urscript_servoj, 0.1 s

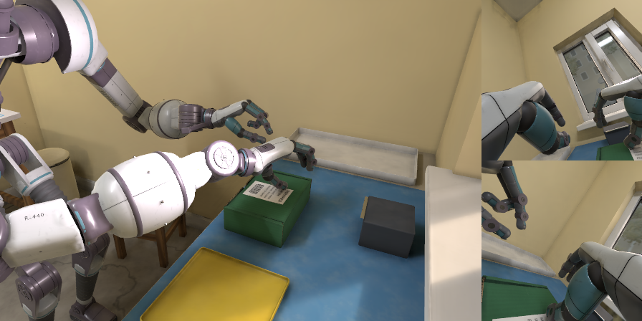R joints 89 20 -74 91 23 -22 39, 811 246 114, 39 50 -77, 48 61 64, 59, tips 27 17 153, 30 97 155, 6 97 155. L joints 20 40 -4 131 -35 -39 78, 682 341 168, 86 2 -50, -49 -23 -84, 4, tips 22 -41 153, 24 -75 155, 9 -54 93. Torso joints 394. Base. Camera 1018 -507 554, -39 80 -46, 90 44 1
servoj([1.5456, 0.3414, -1.2904, 1.5849, 0.3968, -0.3897, 0.6778]) # right
rq_move(128) # right
set_thumb([0.027, 0.017, 0.153]) # right
set_index([0.030, 0.097, 0.155]) # right
set_middle([0.006, 0.097, 0.155]) # right
servoj([0.3407, 0.6899, -0.0631, 2.2807, -0.6187, -0.6736, 1.3685]) # left
rq_move(247) # left
set_thumb([0.022, -0.041, 0.153]) # left
set_index([0.024, -0.075, 0.155]) # left
set_middle([0.009, -0.054, 0.093]) # left
set_torso([0.394])
set_base([0.000, 0.000, 0.0000])

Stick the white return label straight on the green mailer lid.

servoj([1.5724, 0.3532, -1.3127, 1.5307, 0.4326, -0.3263, 0.6611]) # right
rq_move(114) # right
set_thumb([0.020, 0.011, 0.153]) # right
servoj([0.3432, 0.6905, -0.0649, 2.2794, -0.6173, -0.6739, 1.3677]) # left
set_thumb([0.022, -0.040, 0.153]) # left
set_middle([0.008, -0.054, 0.093]) # left
set_base([0.000, 0.000, -0.0004])
